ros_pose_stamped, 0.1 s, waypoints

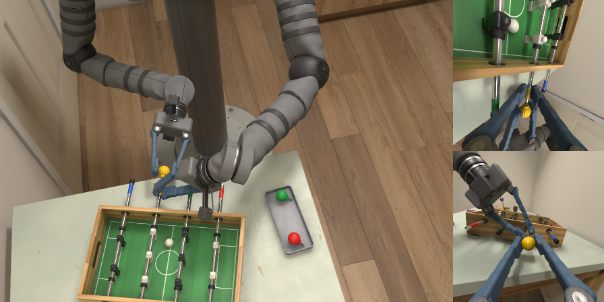R 539 -33 61, 100 -7 0, -6 -94 33, 25. L 594 -31 66, -5 -74 -67, -4 -67 74, 9. Camera 1111 200 1143, -50 -6 -86, -3 100 -5
right_pose: {position: {x: 0.5389, y: -0.0330, z: 0.0613}, orientation: {x: 0.701, y: 0.095, z: 0.692, w: 0.142}}
right_gripper: {position: 0.0253}
left_pose: {position: {x: 0.5941, y: -0.0311, z: 0.0661}, orientation: {x: 0.913, y: -0.029, z: -0.016, w: 0.407}}
left_gripper: {position: 0.0086}

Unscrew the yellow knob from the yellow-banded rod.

right_pose: {position: {x: 0.5395, y: -0.0325, z: 0.0618}, orientation: {x: 0.619, y: 0.347, z: 0.593, w: 0.381}}
right_gripper: {position: 0.0000}
left_pose: {position: {x: 0.5946, y: -0.0322, z: 0.0652}, orientation: {x: 0.913, y: -0.030, z: -0.013, w: 0.407}}
left_gripper: {position: 0.0000}
